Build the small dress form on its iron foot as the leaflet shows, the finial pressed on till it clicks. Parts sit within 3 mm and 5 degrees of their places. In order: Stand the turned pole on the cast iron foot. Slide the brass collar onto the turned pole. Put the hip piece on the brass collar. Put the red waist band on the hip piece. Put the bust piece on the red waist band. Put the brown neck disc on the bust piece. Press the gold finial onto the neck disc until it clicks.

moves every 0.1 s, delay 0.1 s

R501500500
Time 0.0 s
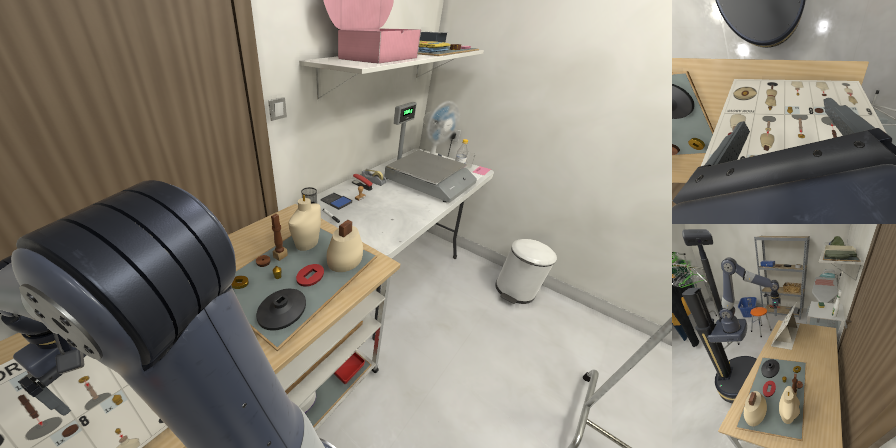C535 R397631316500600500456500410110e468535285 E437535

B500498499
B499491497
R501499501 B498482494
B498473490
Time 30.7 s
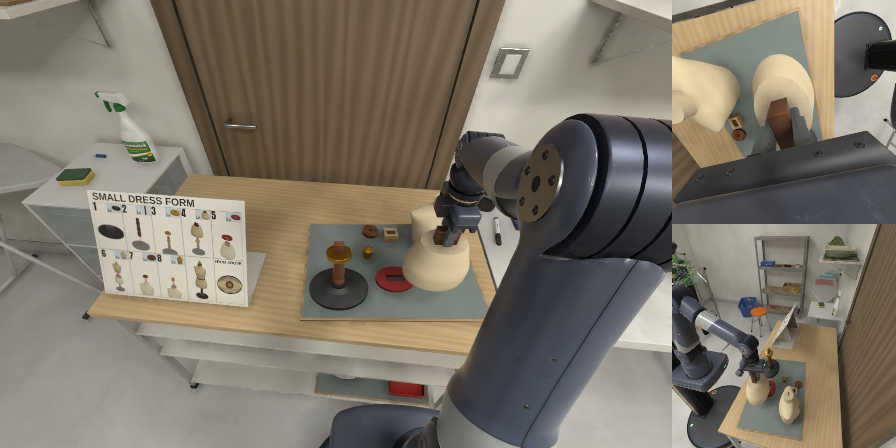C547 R560630363501600500501500400022e548534289 E505546

R463464501
R464463501
R464464500
R464464500
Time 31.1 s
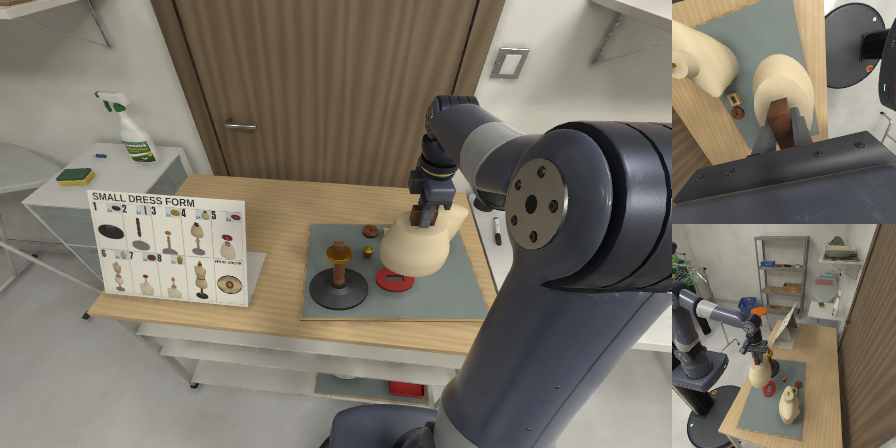C547 R544614364501600500501500400022e542531282 E505546

R463465500
R461467501
R459470500
R456478500
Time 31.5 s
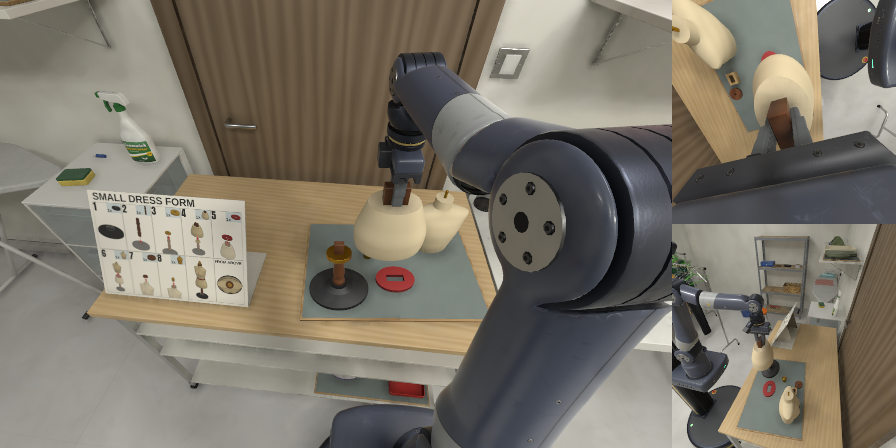C547 R524598364501600500501500400022e538530280 E505546

R453486501
R455498501500501501500
R460508501
R472513501
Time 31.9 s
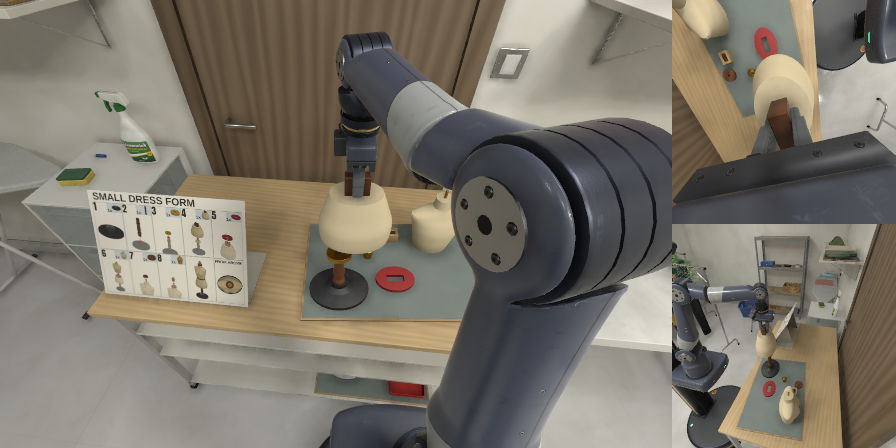C547 R507596364501600500500500400022e534531282 E505546

R486514500
R496508499
R500502499
hold
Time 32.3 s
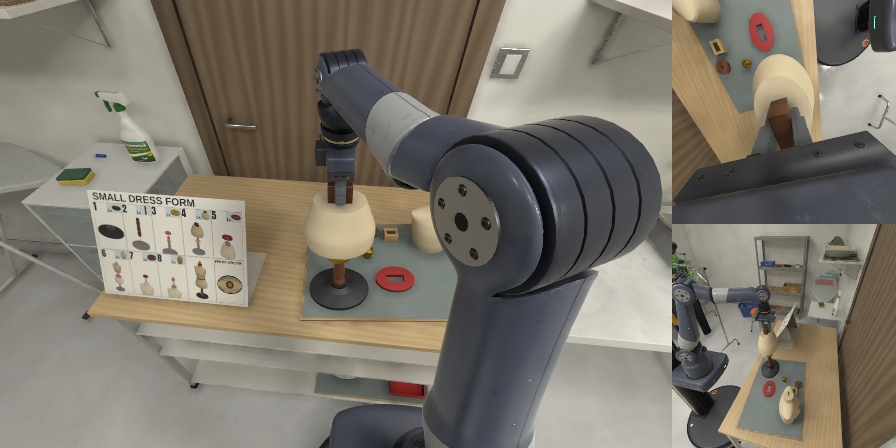C547 R500601364500600500500500400022e531533284 E505546

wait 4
R502499499
hold
hold
hold
R501500499
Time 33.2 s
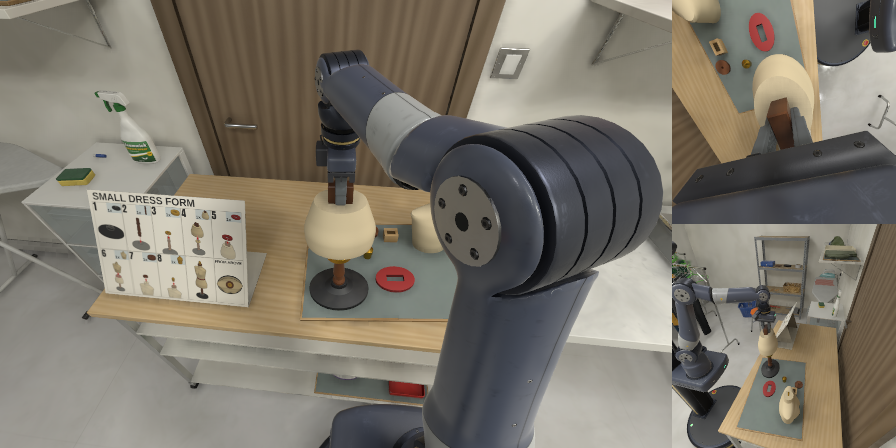C547 R501601364500600500500500400022e531532284 E505546

R501502499500499500500
R500503500
R500504500
R501504499
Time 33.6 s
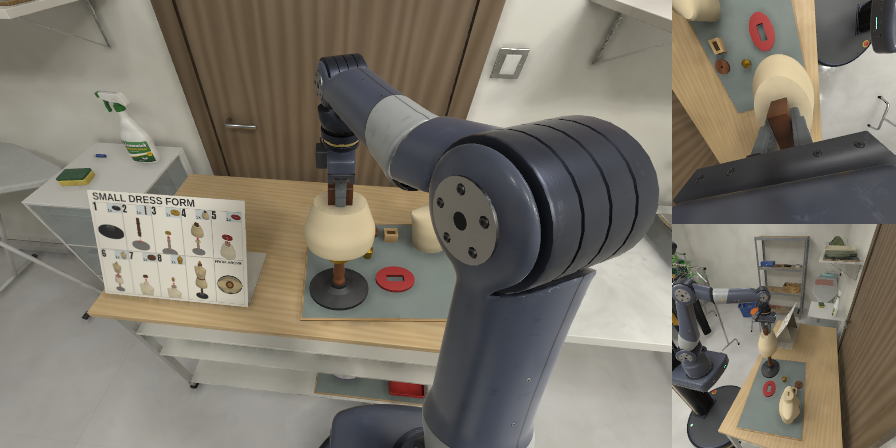C547 R501603364500600500501500400022e531533285 E505546

R501504499
R501504499
R501505499
R501505499
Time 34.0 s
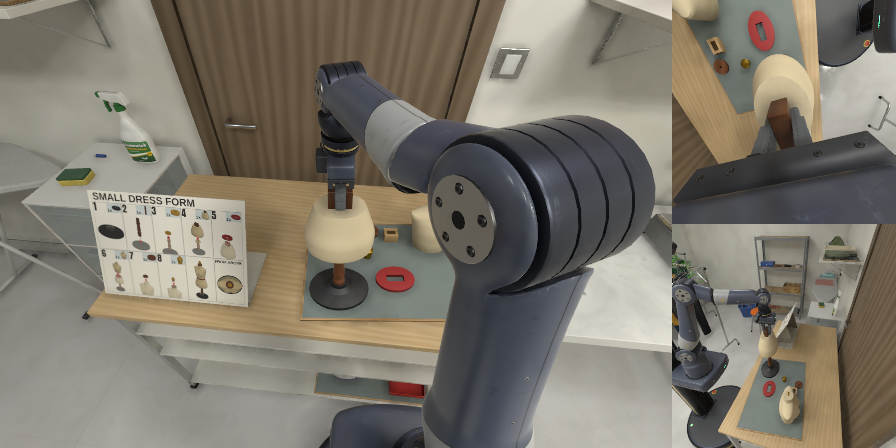C547 R501605364500600500501500400022e531533285 E505546

R501504499
R501504499
R501504499
R501504499
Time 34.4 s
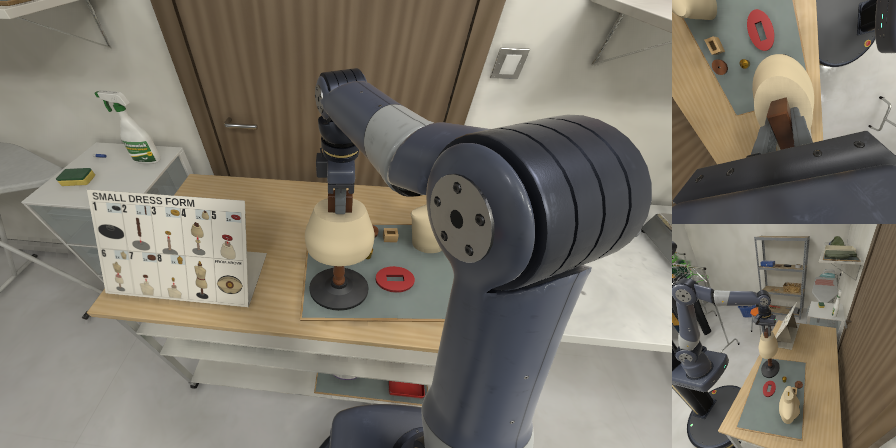C547 R501608364500600500501500400022e530533285 E505546

R501504499
R501504499
R501504499
R501504499
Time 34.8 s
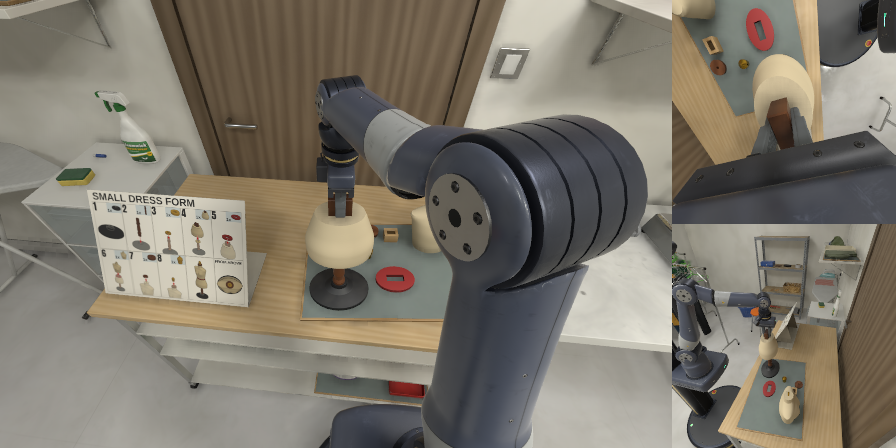C547 R501610364500600500501500400022e530533286 E505546

R501504499
R501505499
R500505499
R500504499
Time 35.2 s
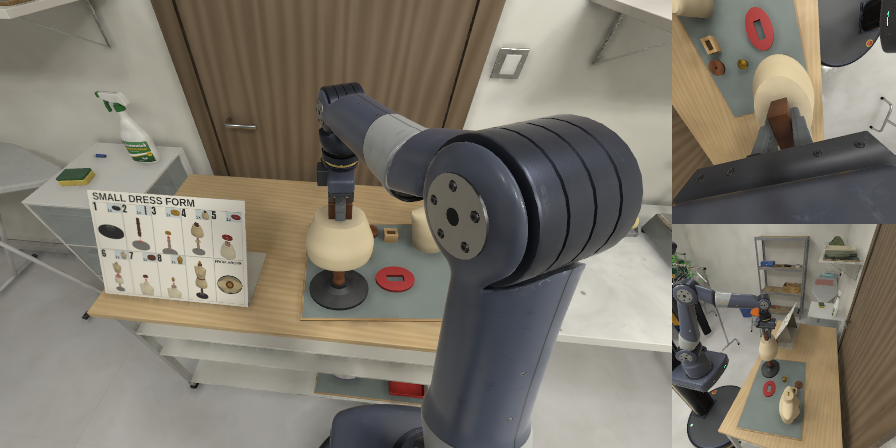C547 R501613364500600500501500400022e530533286 E505546

R501504499
R501499499
hold
hold
hold
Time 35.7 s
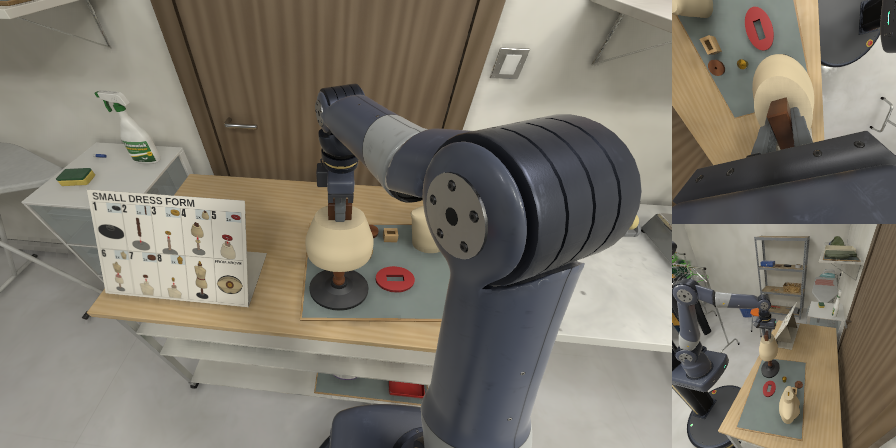C547 R501613364500600501501501400022e530533286 E505546

hold
hold
R501499500500500500518
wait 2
R501500499
hold
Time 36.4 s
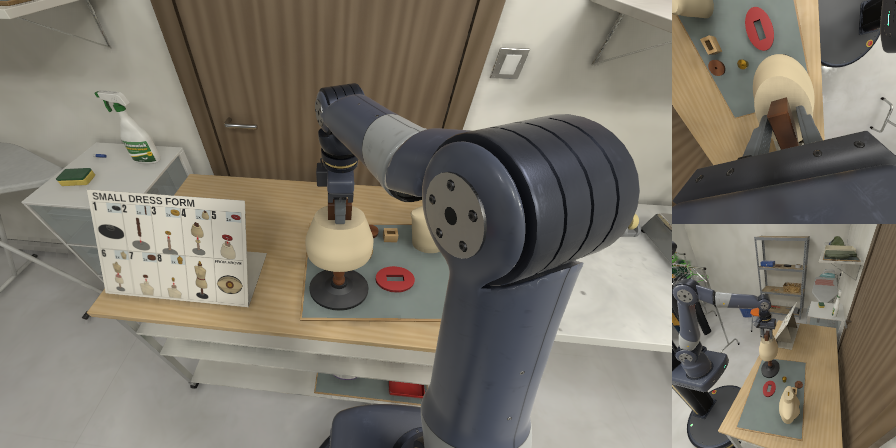C547 R501613364500600500501500400040e530533287 E505546

hold
R501498499
R501490499
R501479499500500500503
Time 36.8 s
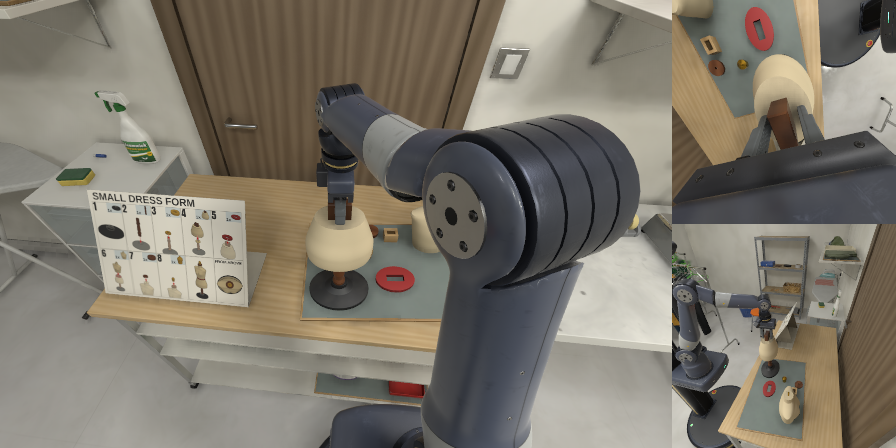C547 R501613364500600500501500400040e530533286 E505546

R501469499
R503465500500500500507
R513471500
R524482502500500500512
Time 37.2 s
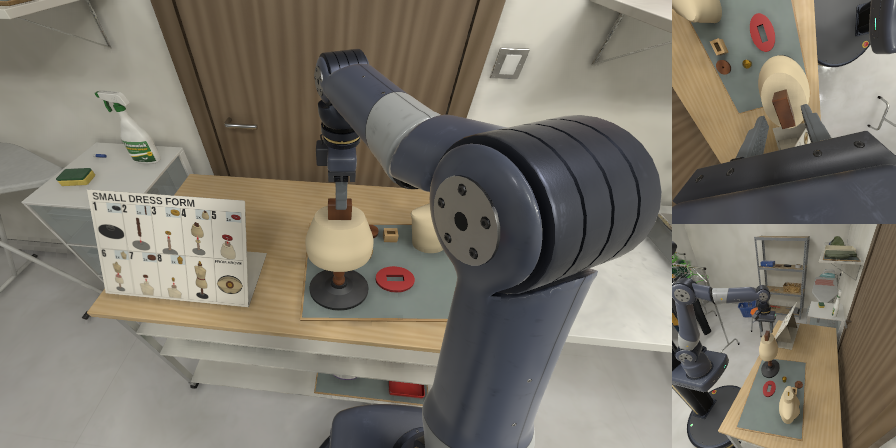C547 R502600364500600501501501400049e531533285 E505546

R535498503
R541514504500500500516
R540528505
R535536504500500500516
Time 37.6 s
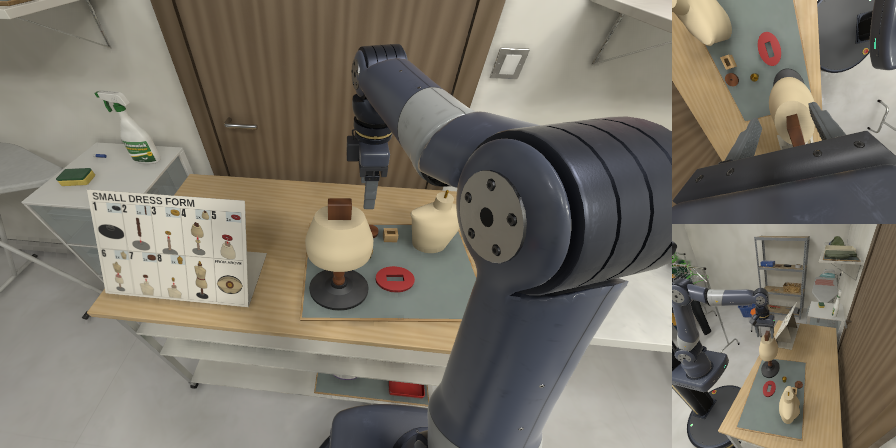C547 R517601366500600500501500400074e535532283 E505546

R529541504
R526543503500500500516
R523545503
R522546503500500499513
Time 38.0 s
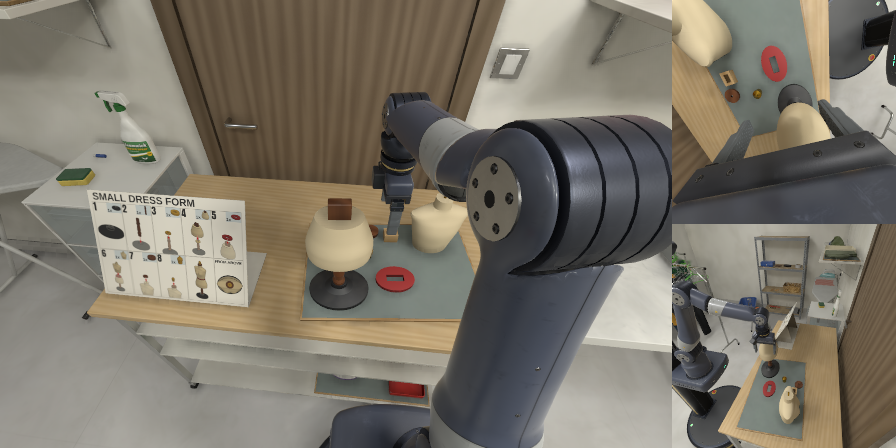C547 R529620368500600500501500400099e538533287 E505546

R519547503
R517547503
R516547503
R514548503
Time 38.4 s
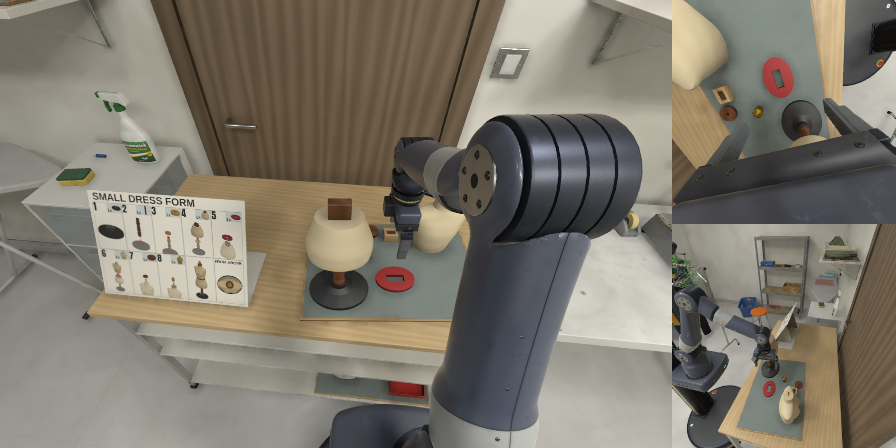C547 R537641370500600499501499400108e540537296 E505546

R512549503
R509550502
R506548502
R503544501
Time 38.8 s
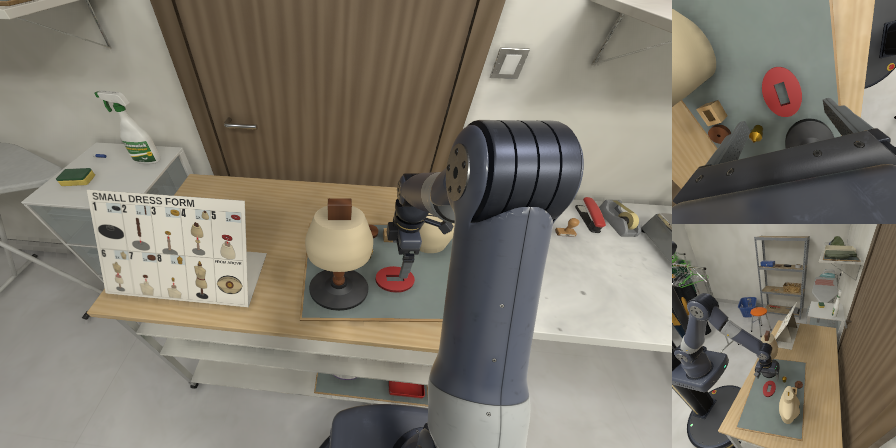C547 R542663371501600499501499400108e542544309 E505546

R502536501
R501526500500499500500
R500512499
hold
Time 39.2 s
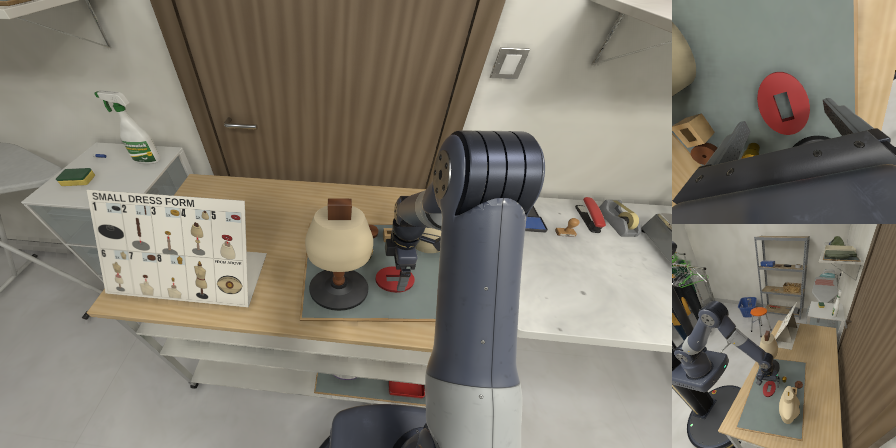C547 R542678372501600499502499400108e542552318 E505546

R500499499
hold
R500500499
R500505500501500501500
R500512500
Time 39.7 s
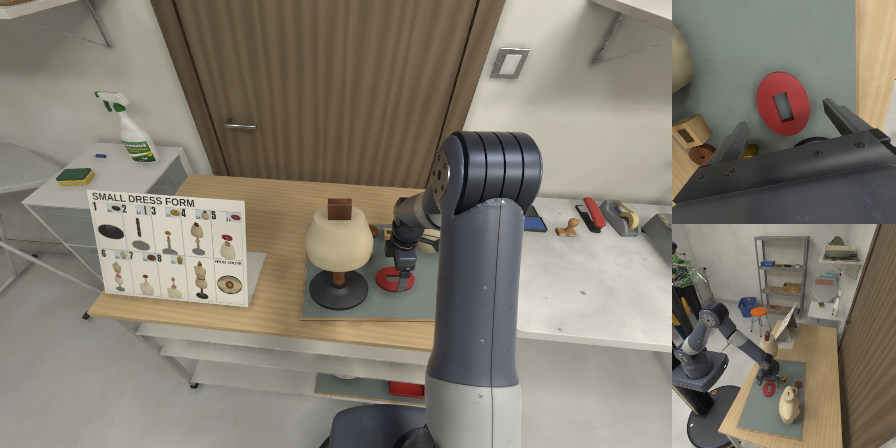C547 R542678372500600500502500400108e542552319 E505546

R500516500
R500517499
R500515500
R500511499
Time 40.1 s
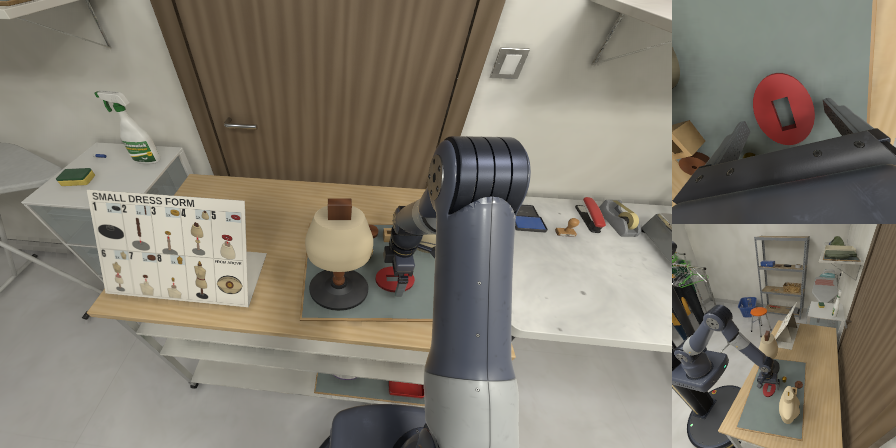C547 R542685372500600500502500400108e542556322 E505546

R500506499
hold
hold
R500499499500500500460
R500499499500500500460
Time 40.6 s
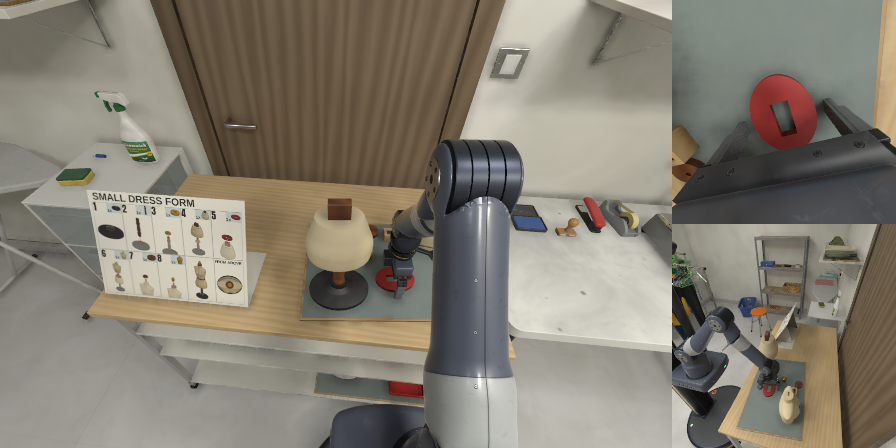C547 R542688372500600500502500400108e542558324 E505546

R501499500500500500460
R501499500501500500460
R500499499501500500460
R500499499500500500490
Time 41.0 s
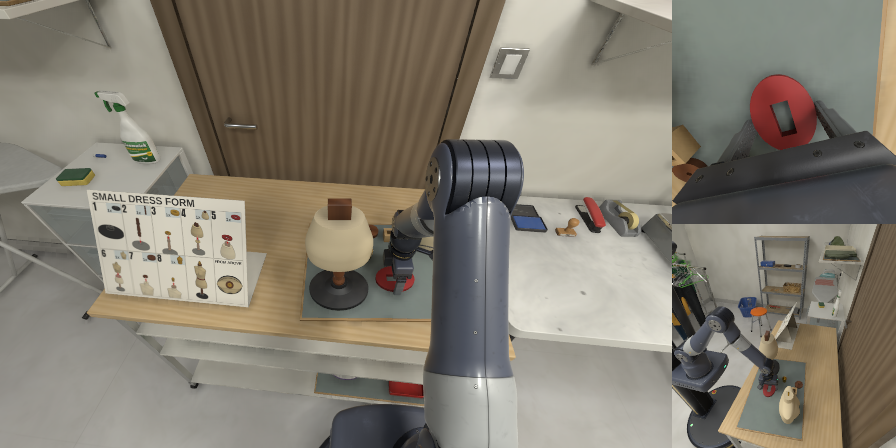C547 R542688372500600500502500400083e542558324 E505546

R501499499500500500490
R501500499500500500490
hold
hold
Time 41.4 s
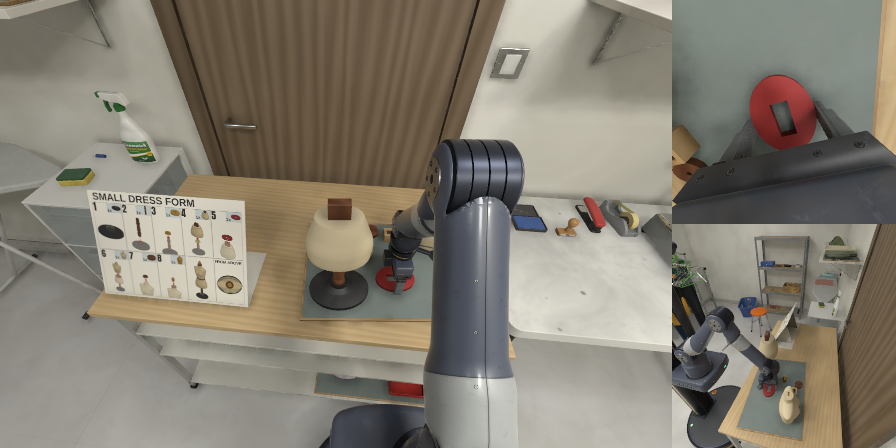C547 R542688372500600500502500400082e542558324 E505546

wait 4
R499499500
hold
hold
hold
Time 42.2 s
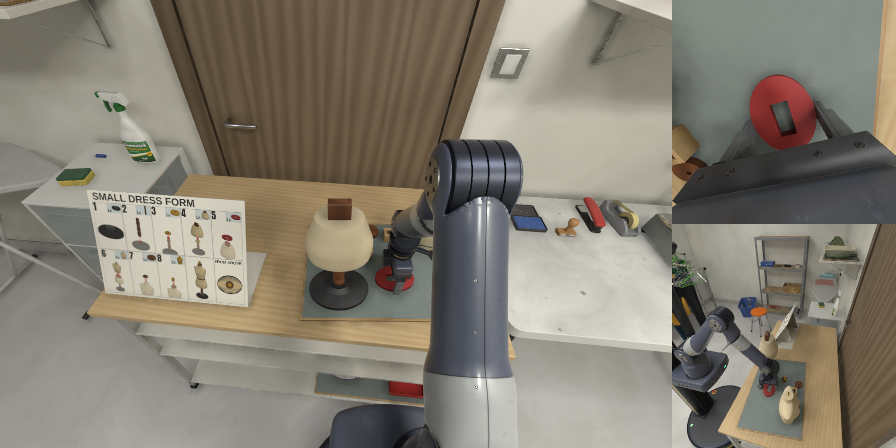C547 R541688372500600500502500400082e542558324 E505546

R501490499
R501478499
R500465501
R499455503
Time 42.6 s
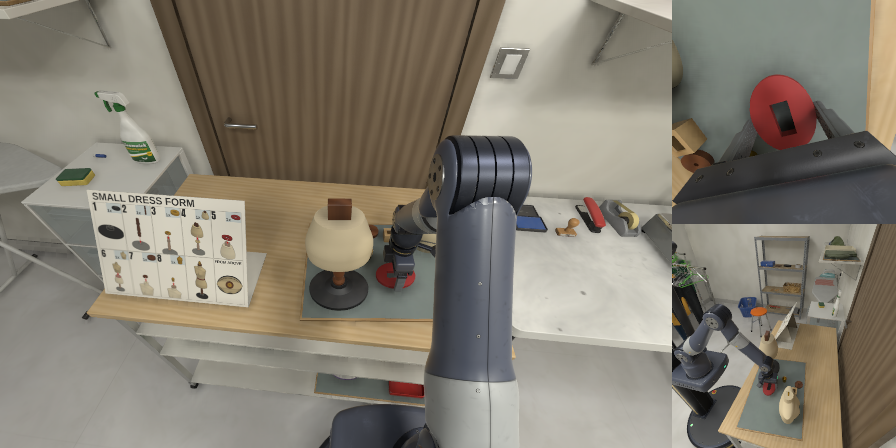C547 R542681372500600500502500400082e542555322 E505546

R499450504
R498449505
R497448505
R497449505
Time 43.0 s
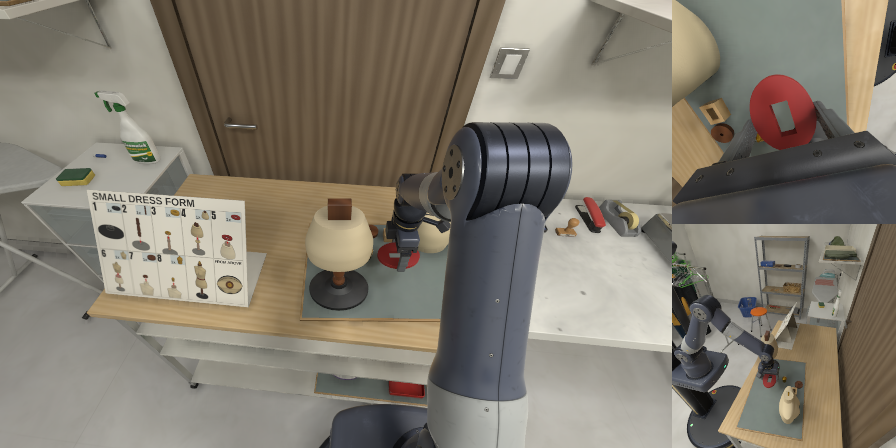C547 R541660375500600501502501400082e542546311 E505546

R496448505
R495449504
R493448503
R491450502
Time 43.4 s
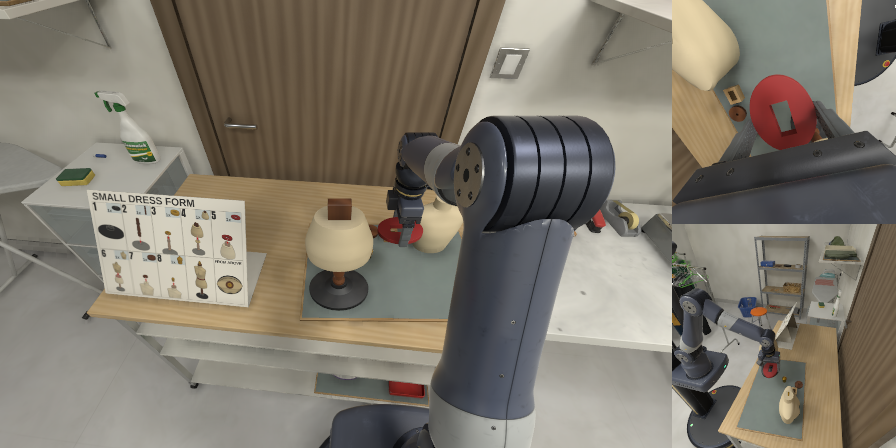C547 R538634377500600501502501400082e540539300 E505546

R489450500
R486451498
R482451496500501501500
R478453493
